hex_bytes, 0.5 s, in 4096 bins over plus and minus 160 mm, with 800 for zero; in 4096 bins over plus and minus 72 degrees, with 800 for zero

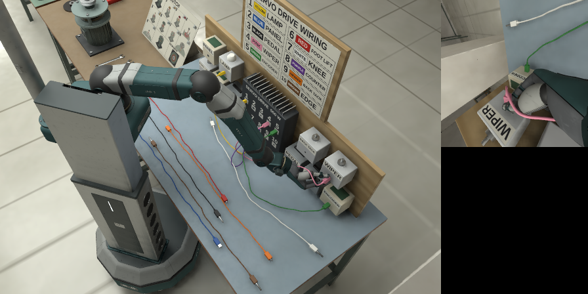R 375 1175 731, 95 -29 -10, 25 93 -27, 3, tips 20 33 126, 17 56 127, 7 45 62. Base. Camera 2158, 0 80 59, 100 0 0

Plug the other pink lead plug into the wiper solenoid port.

7EB7EB811740812869FFF800800800800800800800800800800800800
